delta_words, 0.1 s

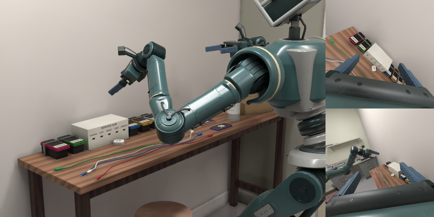R 219 228 1850, -91 7 -42, -41 5 91, 110. L -162 313 1601, -64 58 51, 30 -42 86, 110. Base. Camera 599, 0 25 97, 100 0 0

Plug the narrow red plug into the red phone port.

R right 0 L down 33 away 10 tipnear 3 ccw 5 tipright 7 B500500500
